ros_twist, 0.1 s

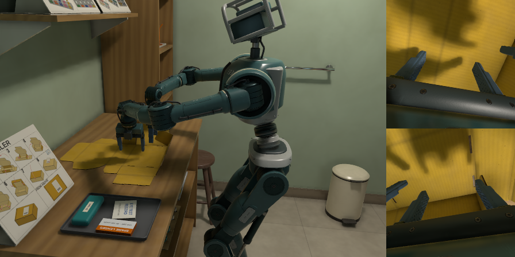R 467 -62 76, 2 0 -100, 3 -100 1, 90. L 542 39 54, 1 -25 -97, -100 -7 0, 90. Base. Camera 111 1383 649, 11 -94 -34, -99 -12 2

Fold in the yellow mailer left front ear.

right_twist: {linear: {x: 0.000, y: 0.004, z: -0.175}, angular: {x: -0.03, y: -0.01, z: 0.00}}
right_gripper: {position: 0.090}
left_twist: {linear: {x: -0.082, y: 0.141, z: 0.098}, angular: {x: 0.32, y: 0.18, z: 1.38}}
left_gripper: {position: 0.090}
cmd_vel: {linear: {x: 0.000, y: 0.000}, angular: {z: 0.00}}
